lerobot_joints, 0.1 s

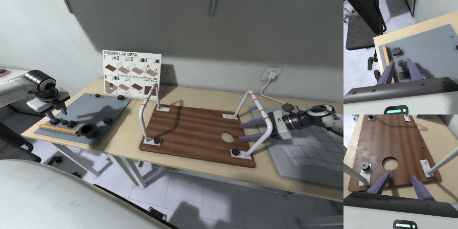R joints 80 33 -100 46 -41 67 -90, 609 -172 29, 3 67 -74, 100 -5 0, 80. L joints 117 99 -123 90 -124 82 87, 315 740 73, -1 50 -86, 100 2 0, 45. Torso joints 269. Base. Head 22 45. Camera 145 31 501, 66 27 -70, 38 -93 0
{"right_j1.pos": 80.0, "right_j2.pos": 32.6, "right_j3.pos": -99.6, "right_j4.pos": 45.6, "right_j5.pos": -40.7, "right_j6.pos": 67.4, "right_j7.pos": -90.1, "right_grip.pos": 63, "left_j1.pos": 117.1, "left_j2.pos": 99.1, "left_j3.pos": -122.7, "left_j4.pos": 89.9, "left_j5.pos": -124.4, "left_j6.pos": 81.7, "left_j7.pos": 87.0, "left_grip.pos": 35, "t1.pos": 269.0, "forward.pos": 0.0, "left.pos": 0.0, "turn_left.pos": 0.0, "pan.pos": 22.1, "tilt.pos": 44.6}

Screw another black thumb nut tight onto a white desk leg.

{"right_j1.pos": 79.6, "right_j2.pos": 32.3, "right_j3.pos": -99.9, "right_j4.pos": 45.3, "right_j5.pos": -41.0, "right_j6.pos": 67.0, "right_j7.pos": -90.2, "right_grip.pos": 63, "left_j1.pos": 116.6, "left_j2.pos": 98.7, "left_j3.pos": -123.3, "left_j4.pos": 89.5, "left_j5.pos": -124.3, "left_j6.pos": 80.9, "left_j7.pos": 87.4, "left_grip.pos": 35, "t1.pos": 268.6, "forward.pos": 0.0, "left.pos": 0.0, "turn_left.pos": 0.0, "pan.pos": 22.0, "tilt.pos": 44.6}
